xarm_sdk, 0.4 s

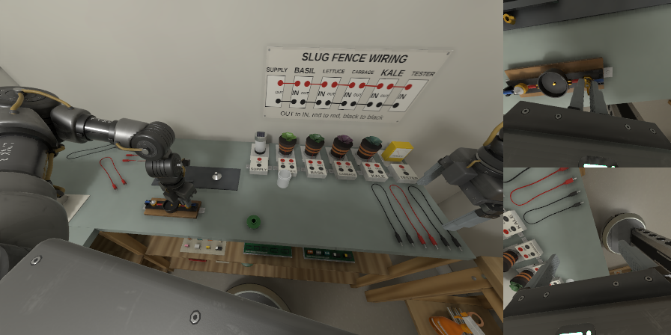R 428 -354 271, 0 0 -100, -100 -7 0, 110. L 375 336 60, 0 0 -100, -18 -98 0, 12. Base. Camera 126 19 620, 64 16 -75, 24 -97 0
right.set_servo_cartesian([428.1, -354.3, 271.2, -180.0, 0.2, -86.0])
right.set_gripper_position(850)
left.set_servo_cartesian([375.5, 335.7, 60.4, -180.0, 0.0, -10.6])
left.set_gripper_position(90)
base.move(0.0, 0.0, 0.0)

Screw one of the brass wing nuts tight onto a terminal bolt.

right.set_servo_cartesian([428.1, -354.6, 270.8, -180.0, 0.2, -86.1])
left.set_servo_cartesian([375.5, 335.8, 59.7, -180.0, 0.0, -54.1])
left.set_gripper_position(306)
